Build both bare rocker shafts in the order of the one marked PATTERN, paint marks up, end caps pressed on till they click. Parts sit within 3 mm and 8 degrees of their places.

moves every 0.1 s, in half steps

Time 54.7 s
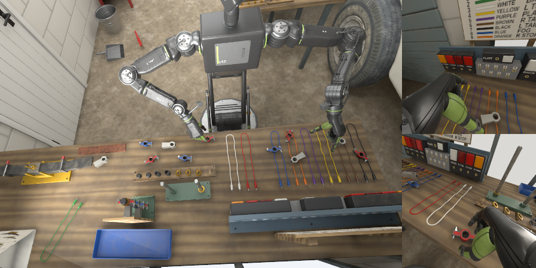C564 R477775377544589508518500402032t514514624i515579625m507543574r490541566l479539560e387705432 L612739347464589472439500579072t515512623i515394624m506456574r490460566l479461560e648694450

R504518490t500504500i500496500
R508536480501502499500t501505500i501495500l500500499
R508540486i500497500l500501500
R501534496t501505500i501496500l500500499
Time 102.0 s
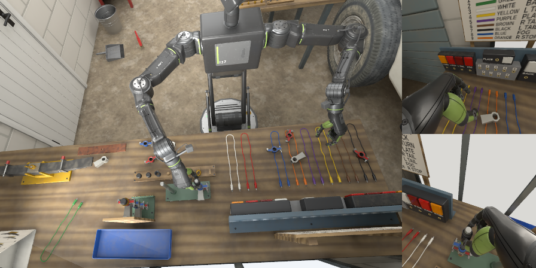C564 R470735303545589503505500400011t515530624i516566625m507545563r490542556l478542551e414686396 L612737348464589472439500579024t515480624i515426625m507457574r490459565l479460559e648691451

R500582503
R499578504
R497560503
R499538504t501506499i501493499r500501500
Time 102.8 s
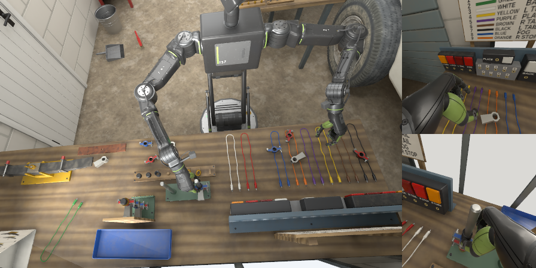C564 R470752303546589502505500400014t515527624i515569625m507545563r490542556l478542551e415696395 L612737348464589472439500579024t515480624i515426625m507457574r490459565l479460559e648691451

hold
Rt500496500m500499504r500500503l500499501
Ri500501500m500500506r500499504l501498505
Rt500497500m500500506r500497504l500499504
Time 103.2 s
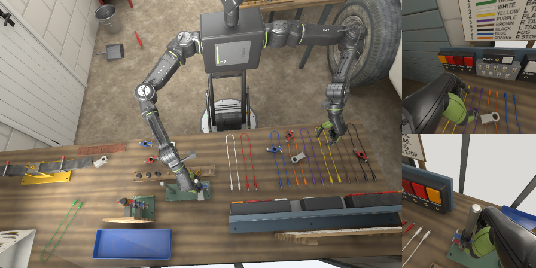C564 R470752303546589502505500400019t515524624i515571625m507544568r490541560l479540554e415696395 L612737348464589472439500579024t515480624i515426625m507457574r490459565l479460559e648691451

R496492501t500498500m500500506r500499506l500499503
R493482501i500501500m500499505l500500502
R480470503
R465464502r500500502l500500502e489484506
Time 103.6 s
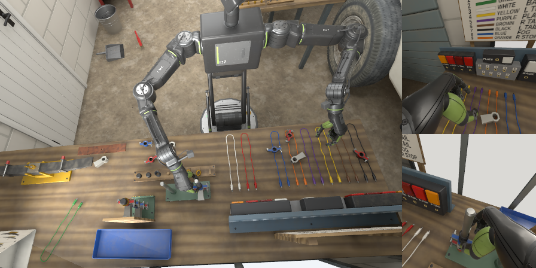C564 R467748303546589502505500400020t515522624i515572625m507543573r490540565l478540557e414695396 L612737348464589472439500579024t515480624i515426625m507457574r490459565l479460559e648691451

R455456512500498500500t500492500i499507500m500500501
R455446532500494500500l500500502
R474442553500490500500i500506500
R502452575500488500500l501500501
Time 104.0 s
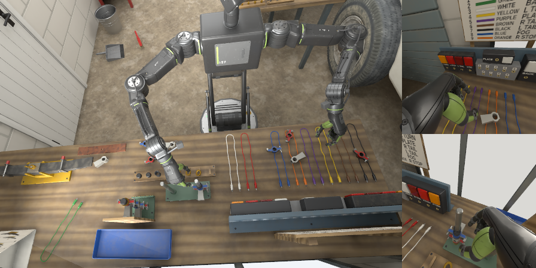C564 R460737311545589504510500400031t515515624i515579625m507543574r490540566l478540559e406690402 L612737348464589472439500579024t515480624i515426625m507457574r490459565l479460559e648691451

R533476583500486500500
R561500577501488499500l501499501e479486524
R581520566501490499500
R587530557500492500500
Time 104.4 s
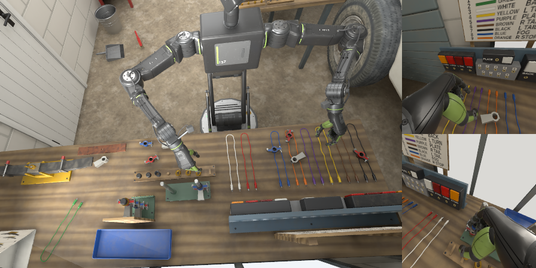C564 R474738327544589508518500402032t515514624i515579625m507543574r490540566l479539560e401687408 L612737348464589472439500579024t515480624i515426625m507457574r490459565l479460559e648691451

R588534553500492500500
R590536549501494499500
R591538544501494499500e532508467
R589538543500494500500e539510463
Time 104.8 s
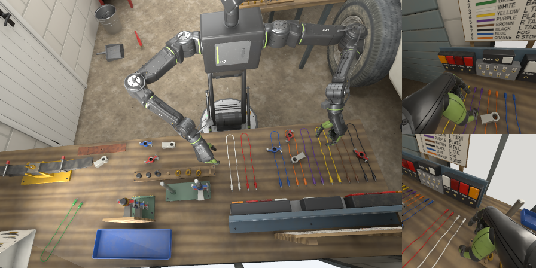C564 R494747337544589511523500403032t515514624i515579625m507543574r490540566l479539560e406688403 L612737348464589472439500579024t515480624i515426625m507457574r490459565l479460559e648691451

R591538539e545518460
R594542539500496500500 Le501500496
R594538536
R592536532499496499500
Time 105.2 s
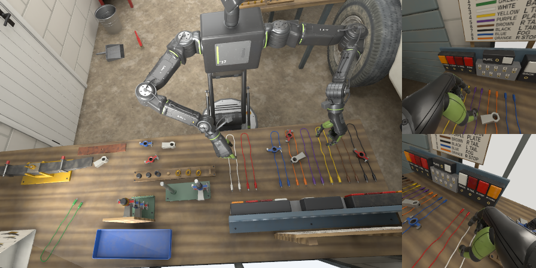C564 R515756345543589512526500403032t515514624i515579625m507543574r490540566l479539560e417694394 L612737348464589472439500579024t515480624i515426625m507457574r490459565l479460559e648690451

R592542529
R592538526499498499500
R596538527500496500500e582538471
R598536526500496500500
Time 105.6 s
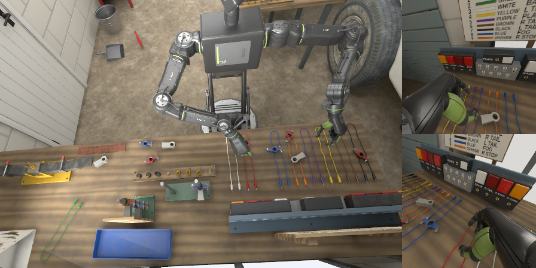C564 R537765351543589514529501404032t515514624i515579625m507543574r490540566l479539560e433704387 L612737348464589472439500579024t515480624i515426625m507457574r490459565l479460559e648690451

R598534523
R598532520499498499500
R595528518499496499500e593528494
R591524513e596518496
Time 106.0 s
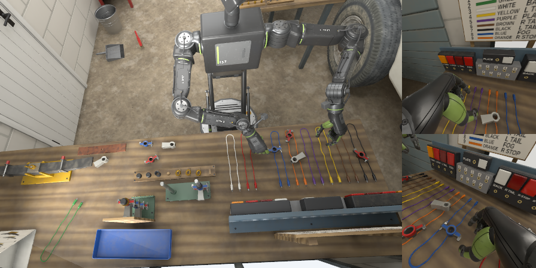C564 R559772355543589515531501405032t515514624i515579625m507543574r490540566l479539560e453712384 L612737348464589472439500579024t515480624i515426625m507457574r490459565l479460559e648690451

R578518509497498500500
R557512505
R535504504
R511500503500500500500
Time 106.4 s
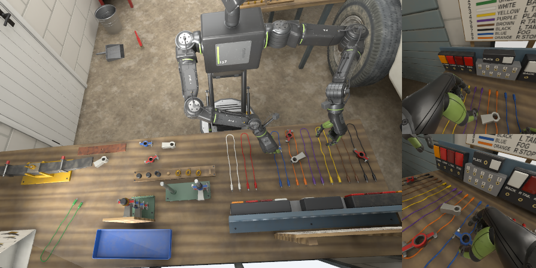C564 R570775356543589514532500405032t515514624i515579625m507543574r490540566l479539560e466715385 L612737348464589472439500579024t515480624i515426625m507457574r490459565l479460559e648690451

hold
hold
hold
hold
R499516499t500504501i500496500
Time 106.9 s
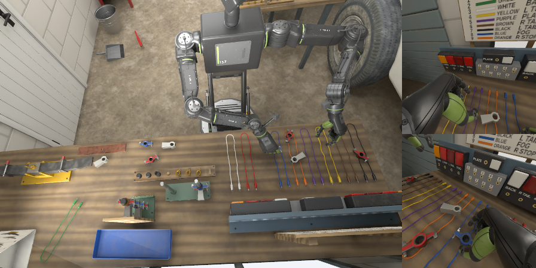C564 R570775356543589514532500405032t515514624i515579625m507543574r490540566l479539560e467715385 L612737348464589472439500579024t515480624i515426625m507457574r490459565l479460559e648690451

R497534497t500505500i500495500l500500499
R497540500t500504500i500496500l500501500
R499534501t500505499i500495499l500500499
R499522501t500503500i500495500l500500501
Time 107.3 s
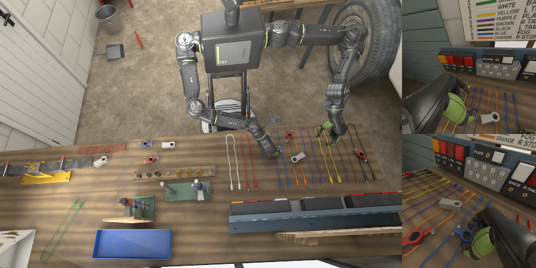C564 R570783355543589515532500405024t515519624i515574625m507543574r490540566l479539559e468720387 L612737348464589472439500579024t515480624i515426625m507457574r490459565l479460559e648690451

R497510500t500503500e507502501
R497502503t500503501i500497501
Rt500503500i500495500
Rt500504500i500494500
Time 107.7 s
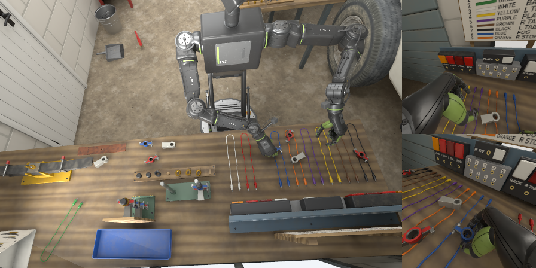C564 R570785355543589514532500405018t515523624i515569626m507543574r490540566l479539560e469720387 L612737348464589472439500579024t515480624i515426625m507457574r490459565l479460559e648691451

Rt500505500i500496500
Rt500503500i500496499l500500499
Rt500509498i501490497m500500498r500501498l500500498
Rt501515496i502484495m500500497r500500497l501500497
R497484500t501517495i502483495m500500497r500500497
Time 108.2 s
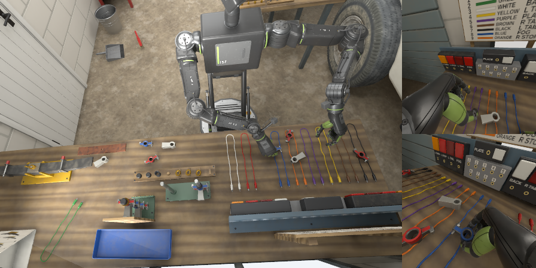C564 R570785355543589514531500405015t515525624i515566625m507543572r490540564l479539558e469720387 L612737348464589472439500579024t515480624i515426625m507457574r490459565l479460559e648691451

R496466499t502518495i503482495m500500497r500500497l501501497
R486444492499502499500m500500497r500500497
R472426483500504500500t502517496m500500497r500500497l500500498e472454483
R457416472501504499500m500500497r500500497l500500498e460442481
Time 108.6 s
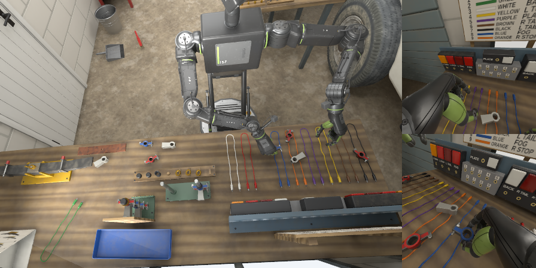C564 R567774353543589513530500405014t515526624i516566626m507543569r490540561l479540555e464714385 L612737348464589472439500579024t515480624i515426625m507457574r490459565l479460559e648690451

R447416465e455442483
R440418461500502500500t502517495m500500497r500501497l500501498e446444489
R437422458500502500500e450446493
R433428457500502500500e449448498
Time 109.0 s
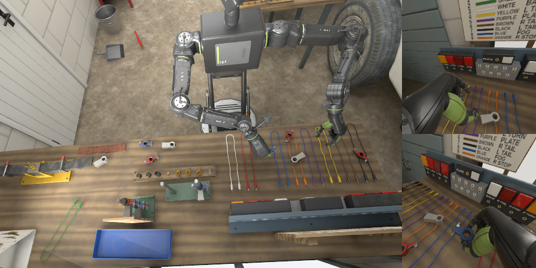C564 R554757344544589513528500404014t515526624i516566626m507543565r491541557l479541553e452701382 L612737348464589472439500579024t515480624i515426625m507457574r490459565l479460559e648690451

R432430455500502500500m500501498r499501499l500501498
R429432455
R427434454500502500500
R425438454m500501499r500502499
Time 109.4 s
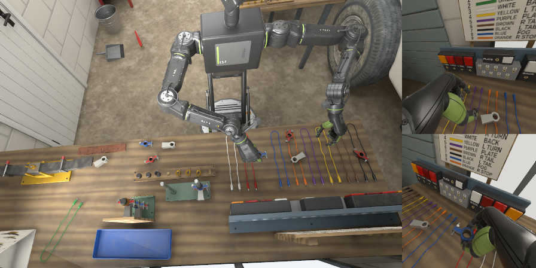C564 R539743333544589512527500404015t515526624i516566626m507544563r490542556l478542551e441692383 L612737348464589472439500579024t515480624i515426625m507457574r490459565l479460559e648690451

R423440453
R420444453500502500500
R418446453e465480513
R416450454501502501500e472480512
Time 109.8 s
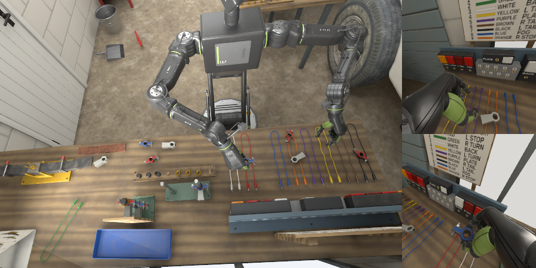C564 R522731322544589511526500403015t514526624i516566626m507545563r490543556l478542551e432687386 L612737348464589472439500579024t515480624i515426625m507457574r490459565l479460559e648690451

R416452454e475490512
R413458454500502500500e480494509
R410460451
R408466454500502500500t503517496
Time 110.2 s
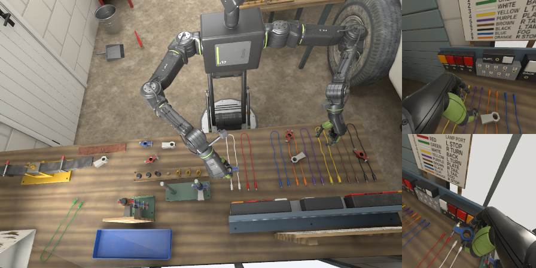C564 R503722311544589511524500403015t514526624i516566626m507545563r490543556l478542551e426686389 L612738348464589472439500579024t515480624i515426625m507457574r490459565l479460559e648691451

R408468457
R403480458500502500500
R403490461
R405500465500502500500
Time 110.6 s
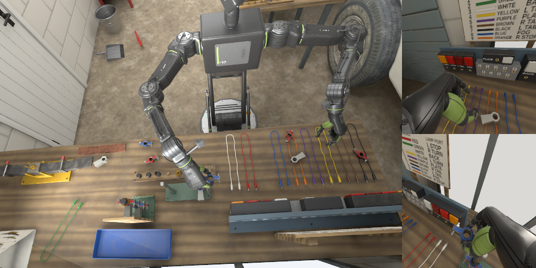C564 R483717301544589511523500403015t515526624i516566626m507545563r490543556l478542551e425687389 L612737348464589472439500579024t515480624i515426625m507457574r490459565l479460559e648691451

R414508474e507502496
R432512484
R453510491499502501500
R476510499
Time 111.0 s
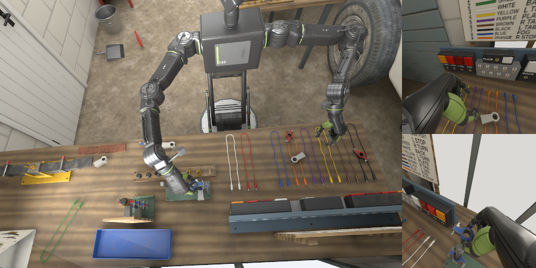C564 R468720296544589510522500403015t515526624i516566626m507545563r490543556l478542551e425688389 L612737348464589472439500579024t515480624i515426625m507457574r490459565l479460559e648691451

hold
hold
R499496501
hold
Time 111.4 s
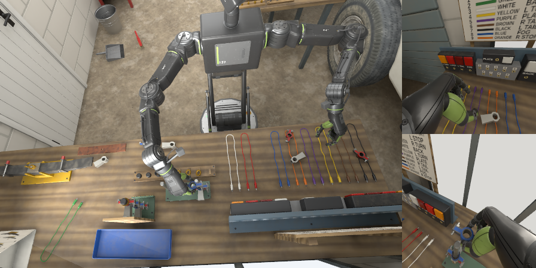C564 R467720296544589510522500402015t515526624i516566626m507545563r490543556l478542551e425688389 L612737348464589472439500579024t515480624i515426625m507457574r490459565l479460559e648691451

hold
hold
R499496504
R502496513500502500500
R509500528500508500500
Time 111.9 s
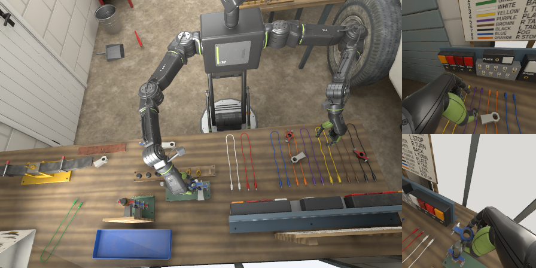C564 R468720298544589509520500402015t515526624i516566626m507545563r490543556l478542551e424688390 L612737348464589472439500579024t515480624i515426625m507457574r490459565l479460559e648691451

R512502534499510499500
R509502528499508499500
R504504518
R503506508
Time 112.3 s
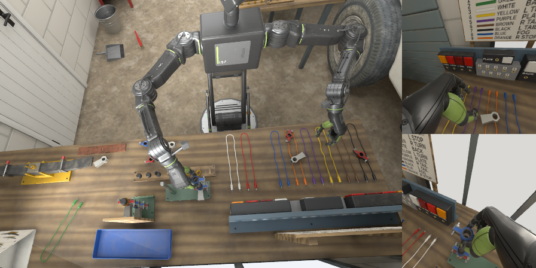C564 R470722302545589507516500401015t515526624i516566626m507545563r490543556l478542551e416688394 L612737348464589472439500579024t515480624i515426625m507457574r490459565l479460559e648691451

R500510503t504518495i502483495
R499510501
R497512503
R497514506
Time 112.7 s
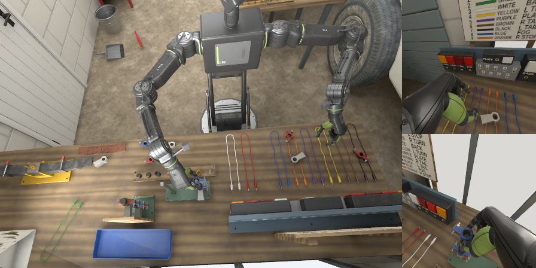C564 R470725302545589507516500401015t517526624i515566626m507545563r490543556l478542551e416690394 L612737348464589472439500579024t515480624i515426625m507457574r490459565l479460559e648691451

R499528504t501517495
R500546503
R500560503e504524496
R500566503e504526499
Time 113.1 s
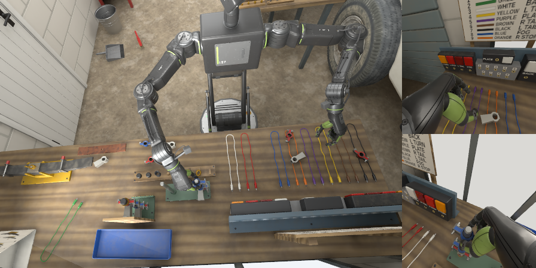C564 R470736302545589507516500401015t516526624i515566626m507545563r490543556l478542551e416694394 L612737348464589472439500579024t515480624i515426625m507457574r490459565l479460559e648691451

R500562503
R499546504500500500500
R500528503t501509498i501491498
R500512503t500499500i500499500
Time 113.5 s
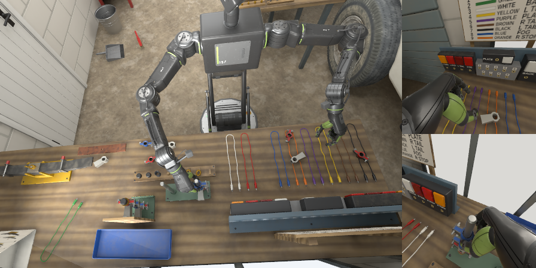C564 R470745302545589507516500401016t515526624i515567626m507545563r490543556l478542551e417699394 L612737348464589472439500579024t515480624i515426625m507457574r490459565l479460559e648690451

R500504503t500498500i500502500
Rt500496500i500504500
Rt500493500i500509500m500499503r500499502l500499501
Rm500499506r500497503l500498505
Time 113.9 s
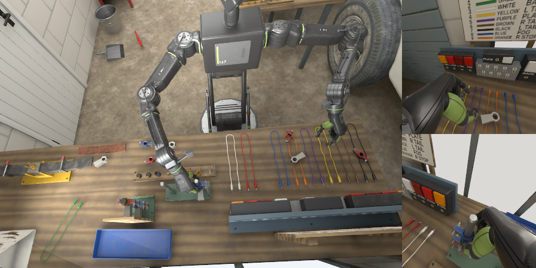C564 R470746302545589507516500401024t515520624i515574626m507545564r490542557l478541551e417700394 L612737348464589472439500579024t515480624i515426625m507457574r490459565l479460559e648690451

Rt500497500i500504499r500499505l500499504
R497496503t500497500i500503499m499500506r500499503l501498504
R494486503t500497500m499500505r500501505l501499504
R487474502m500499505r500499505l501499504
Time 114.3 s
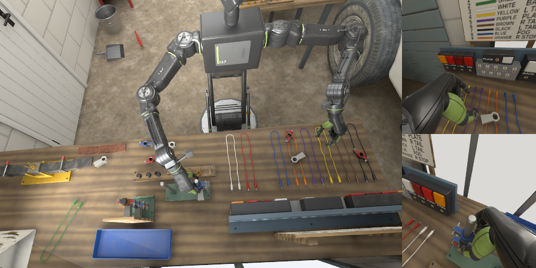C564 R470744302545589507516500401030t515516624i515578625m506544572r490541562l479539557e417699395 L612737348464589472439500579024t515480624i515426625m507457574r490459565l479460559e648690451

R473464499l500501503
R458462498500502500500t500494500i500506500r500500502l500500501
R451458507500514500500t500483500i500518500r500500501l500500501
R454456522499528499500t500479500i500519501
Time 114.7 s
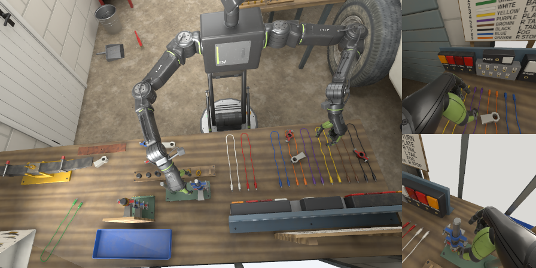C564 R461736303545589504508500400047t515505625i515590626m507543574r490541566l478539560e413696397 L612737348464589472439500579024t515480624i515426625m507457574r490459565l479460559e648690451

R456460533499534499500e444466546
R461470540499536499500i500506500e448468544
R465478544499536499500e454474547
R469488548500536497500
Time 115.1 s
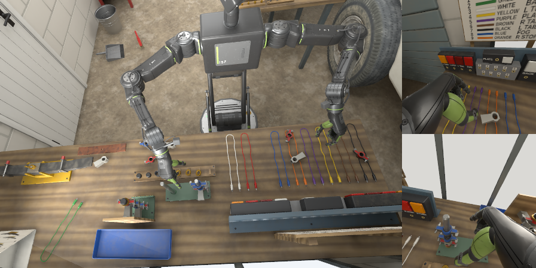C564 R452730311545589490481498402063t515493624i515599626m507543574r490540566l478539560e401689407 L612737348464589472439500579024t515480624i515426625m507457574r490459565l479460559e648691451

R474496553500536497500
R476504555499536499500
R476510558499536499500
R478516560500536497500
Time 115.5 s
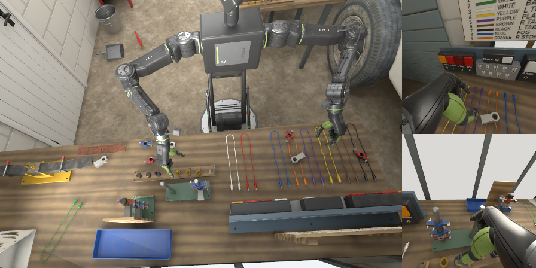C564 R447732322542588477455498411063t515493624i515598626m507543574r490540566l478539560e393689418 L612737348464589472439500579024t515480624i515426625m507457574r490459565l479460559e648691451

R481522562500536497500
R481528565500536497500
R479532564500536500500
R479536564500536500500e487508524
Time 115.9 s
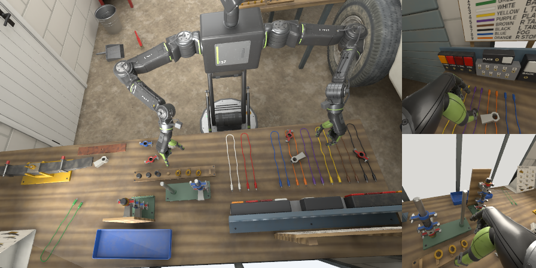C564 R442738336534587466432498427063t515493624i515598626m507543574r490540566l478539560e389691425 L612737348464589472439500579024t515480624i515426625m507457574r490459565l479460559e648691451

R479542564500536497500e490504518
R479544564500536497500e494510514
R478544562499534499500
R476548561499534499500
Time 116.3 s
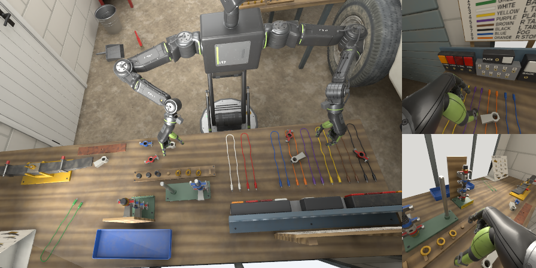C564 R437749349525586456415498447063t515493624i515598626m507543574r490540566l478539560e387694430 L612737348464589472439500579024t515480624i515426625m507457574r490459565l479460559e648691451

R476552558500536500500
R474556558500538500500
R471558555499536499500
R469558554500534497500
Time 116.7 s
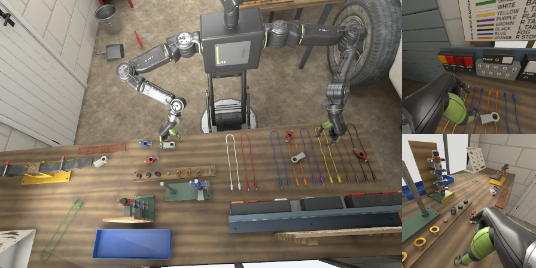C564 R430761361513586450404499473063t515493624i515598626m507543574r490540566l478539560e387698430 L612737348464589472439500579024t515480624i515426625m507457574r490459565l479460559e648691451

R467556551500534497500
R466554546500534500500
R473546536500528500500
R480534526500520500500
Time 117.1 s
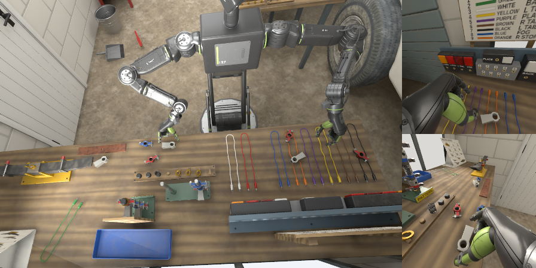C564 R424773370503586449400500495063t515493624i515598626m507543574r490540566l478539560e388703430 L612737348464589472439500579024t515480624i515426625m507457574r490459565l479460559e648691451

R489516514
R496502504500502500500
hold
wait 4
R501498501
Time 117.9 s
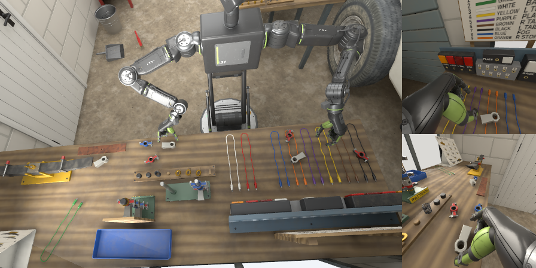C564 R423774370501586449400500498063t515493624i515598626m507543574r490540566l478539560e388704430 L612737348464589472439500579024t515480624i515426625m507457574r490459565l479460559e648691451

hold
hold
hold
R494520494t500503501
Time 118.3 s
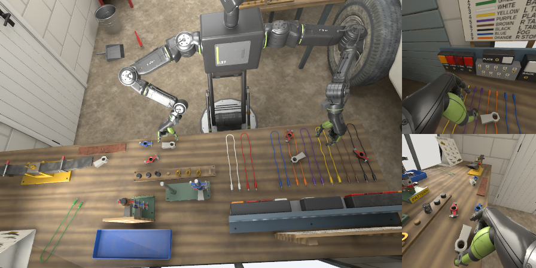C564 R423774370501586448400500498063t515493624i515598626m507543574r490540566l478539560e388704430 L612737348464589472439500579024t515480624i515426625m507457574r490459565l479460559e648691451

R490542487t500510502i500495501m500500499r500500499l500500499
R491546492t500502501i501500500m500501500r500500501e508530500
R496536499t500507501i500496501m500500498r500500499l501501498e506532508
R497524503t500499498i500505498m500500501r500500501l501500500
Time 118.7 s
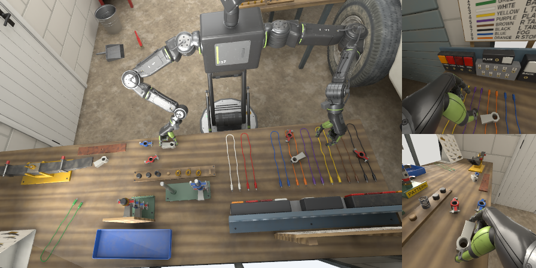C564 R422784368501586449400500498054t515500626i515594627m507543573r490540565l479539558e390710429 L612737348464589472439500579024t515480624i515426625m507457574r490459565l479460559e648690451

R499510501i500503498
R501502501t500498499i500508498l500500501
Rt500504500
Rt500506500
